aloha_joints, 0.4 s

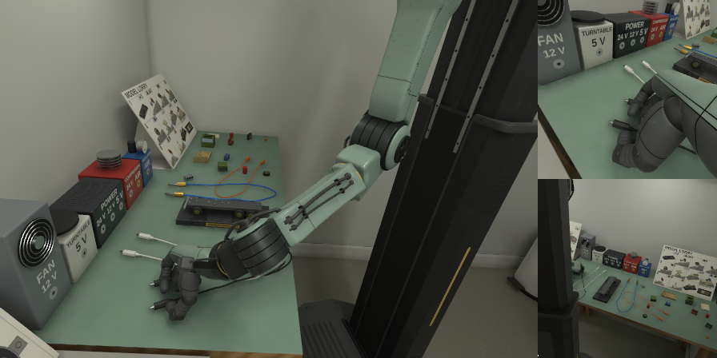R joints -29 2 76 -46 -71 129, 563 94 768, 46 10 -88, 22 -97 0, 16, tips 22 32 129, 23 81 131, 8 52 90, -13 48 80. Torso joints 755. Base. Camera 524 531 1263, -28 -85 -46, -96 27 9
[-0.510, 0.041, 1.332, -0.810, -1.239, 2.245, 0.14, 0.022, 0.032, 0.129, 0.023, 0.081, 0.131, 0.008, 0.052, 0.090, -0.013, 0.048, 0.080, 0.755, 0.000, 0.000, 0.000]

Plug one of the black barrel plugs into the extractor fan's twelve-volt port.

[-0.503, 0.061, 1.294, -0.814, -1.222, 2.254, 0.14, 0.022, 0.031, 0.129, 0.023, 0.081, 0.131, 0.008, 0.052, 0.090, -0.014, 0.048, 0.080, 0.755, 0.000, 0.000, 0.000]
